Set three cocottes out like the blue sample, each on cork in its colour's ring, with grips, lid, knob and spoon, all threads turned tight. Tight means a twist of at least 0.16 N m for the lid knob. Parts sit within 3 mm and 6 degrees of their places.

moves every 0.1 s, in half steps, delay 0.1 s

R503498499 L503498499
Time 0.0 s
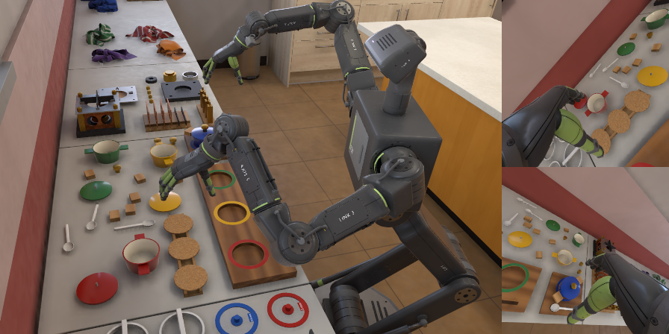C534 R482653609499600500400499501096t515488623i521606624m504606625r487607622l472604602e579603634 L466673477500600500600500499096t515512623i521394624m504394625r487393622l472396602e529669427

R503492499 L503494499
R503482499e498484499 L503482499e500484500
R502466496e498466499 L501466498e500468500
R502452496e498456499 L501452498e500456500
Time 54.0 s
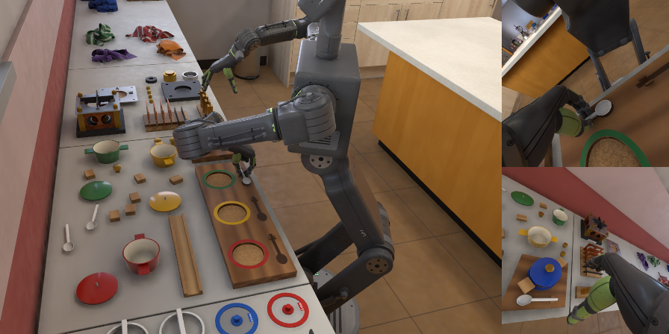C534 R477676642500600500401500515096t515488623i521606624m504606625r487607622l472604602e567624678 L502723571500600500403500477005t516463625i523443625m507444625r490457556l478458551e467649500

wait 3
L501498498t500495498i500502499m499502499
Lt501500500i500501500m500501500
Lt500502500i500498500m500498500
Lt500504500i500496500m501496500
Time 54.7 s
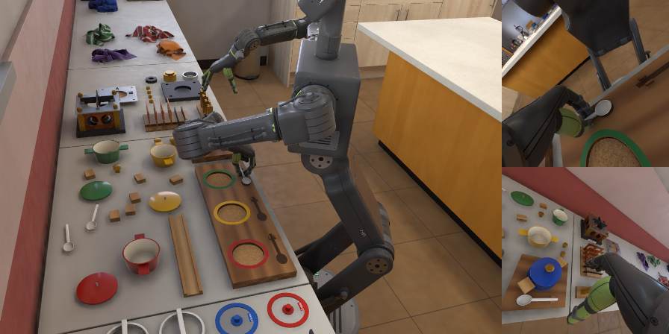C534 R477676642500600500401500515096t515488623i521606624m504606625r487607622l472604602e567625678 L502722571500600500403500477007t516465625i524442625m507444625r490457556l478458551e467649500

Lt500511500i500489500m500489500r500501502l500501501
L502494496t499511499i500490500m500490500r500503503l501503503
L500480496t499507499i500495500r500501505l500502505
L494464493502494501500t499501499r500501504
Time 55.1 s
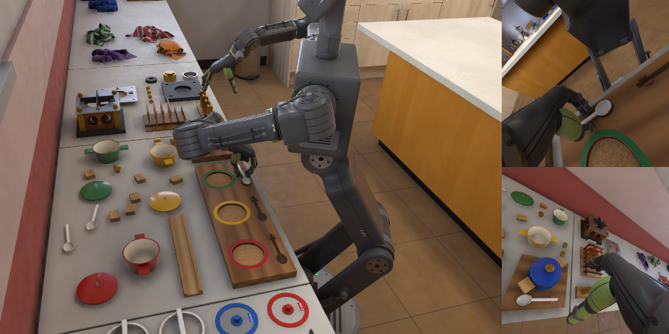C534 R477676642500600500401500515096t515488623i521606624m504606625r487607622l472604602e567625678 L502722571500600500403500477027t516475625i524432625m507433625r490459558l479461553e467649499

L471460481501474503500l500500503
L447468468499456502500t500499500r500500502e489468432
L431480458500446500500r500500502l501500502e494472419
L428488455500442500500r500500502
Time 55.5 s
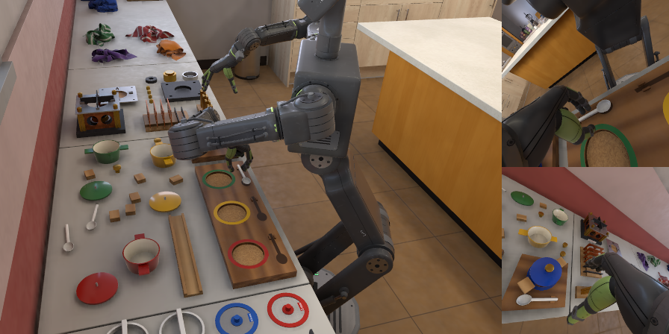C534 R478676642500600500401500515096t515488623i521606624m504606625r487607622l472604602e567625678 L495715568499600500408499460027t515475624i524432625m507432625r490459562l478461557e465644490

L428494455500442500500r500500502l500500502
L429498458500442500500r500500502l500500502
L426498459500442500500r500500502e513484436
L425498456500440500500e514476438
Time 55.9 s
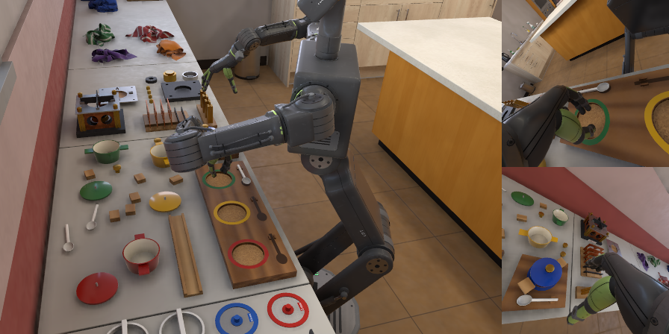C534 R477676642500600500401500515096t515488623i521606624m504606625r487607622l472604602e567625678 L477714557500600500439499421027t515474624i524432625m507432625r490459565l478461559e467639468

L425498456499440502500e515480446
L428500455499442502500e516484454
L427498457499442502500e514482463
L425498456499440502500e513478466
